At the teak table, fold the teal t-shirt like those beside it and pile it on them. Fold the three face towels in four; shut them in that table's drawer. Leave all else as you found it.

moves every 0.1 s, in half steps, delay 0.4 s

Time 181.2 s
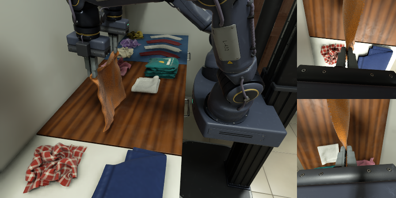C538 R462572423488599502402488519004e522522480 L453572375488599502597512481004e530503340

hold
hold
hold
hold
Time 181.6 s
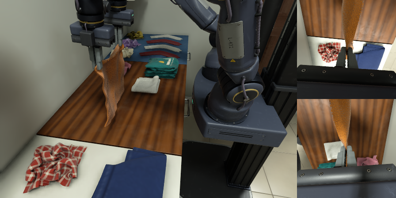C538 R468565423492600501402491519003e524519480 L458566374491600502598509481004e534502340

hold
hold
hold
hold
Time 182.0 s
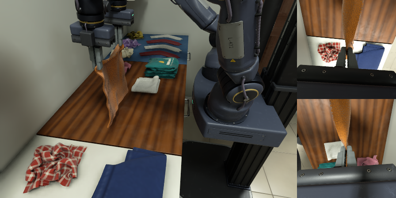C538 R467565423492600501402492519003e524519480 L458566374491600502598509481004e534502340

hold
hold
hold
hold
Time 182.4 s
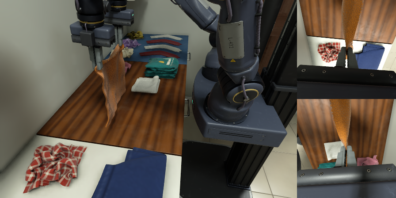C538 R467565423492600501402492519003e524519480 L458566374491600502598509481004e534502340

hold
hold
hold
hold
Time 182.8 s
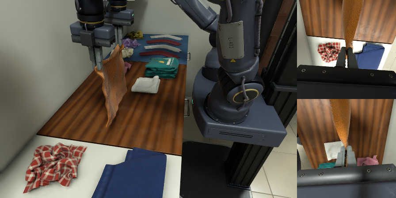C538 R467565423492600501402492519003e524519480 L458566374491600502598509481004e534502340

hold
hold
hold
hold
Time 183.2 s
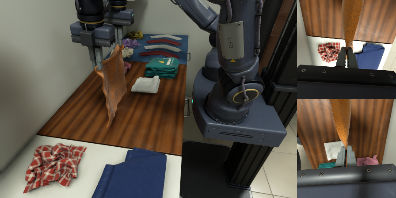C538 R467565423492600501402492519003e524519480 L458566374491600502598509481004e534502340

hold
hold
hold
R504514505 L505514503
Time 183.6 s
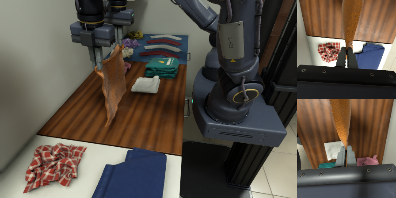C538 R467565423492600501402492519003e524519480 L458566374491600502598509481004e534502340

R506530509 L506528506
R510536511 L507536507
R512536510 L511536505
R515534507 L515536503
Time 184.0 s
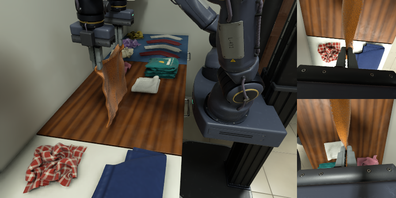C538 R467565423492600501402492519003e524519480 L458566374491600502598509481004e534502340

R518532502e499508516 L519532500501498503500
R528530497501500503500e504502517 L531530496
R539528494501500506500e511494516 L540526493501500506500
R548524493501500506500e516490515 L545524493501500506500
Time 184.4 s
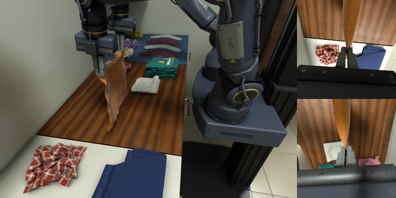C538 R469573425491600501402491519003e525520484 L459573375491600502598509481004e533502339

R550526492501500506500 L549526494501500506500
R548530493 L548528493
R548532493501500503500 L548532493501500503500
R545534493501500503500 L546534492501500503500
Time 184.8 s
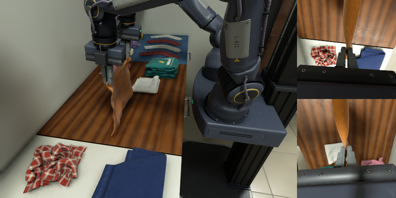C538 R474580425489599502402489519003e526520487 L465580374489599502598512482004e539500338

R543532492501500503500 L543532492501500503500
R545532493501500503500 L543532492501500503500
R545532493 L543532492501500503500
R545532493499500502500e497502501 L545532493
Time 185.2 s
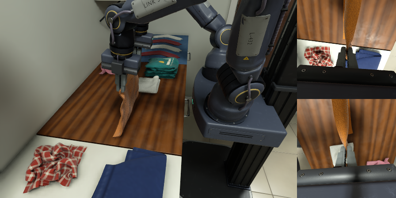C538 R485587423486599503403486519003e529517489 L475587373486599503597515482004e547498337

R543532492 L545530493
R543532492 L545530493
R542528494 L540528493
R542528494499500497500 L540528493
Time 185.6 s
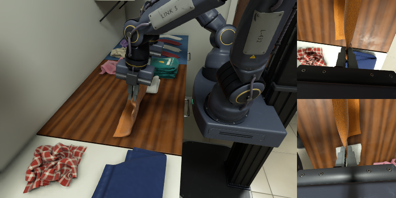C538 R494595421484599503403483518003e531516489 L484595371483599503597517482004e554496337

R538528493500500496500 L538526493499500497500
R535526494499500494500 L535526494499500494500
R532524494497500493500 L534524496498500492500
R531520496498500492500 L531520496498498492500
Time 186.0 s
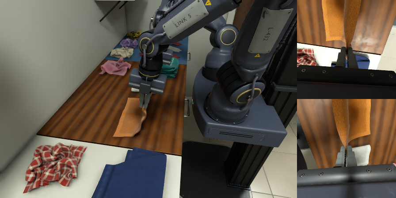C538 R503602419483599503403483519003e530516488 L493602369483599503597517481004e557495338

R527518496 L527518496499498494500
R517510499499500497500 L517510496499500497500
R507502500
L502498501
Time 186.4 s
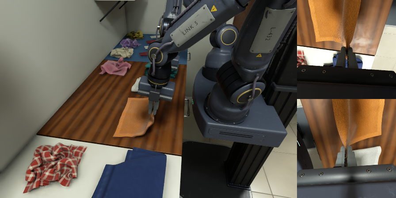C538 R511608418487599502403487519003e529516487 L501608368487599503597513481004e558495338

hold
hold
hold
hold
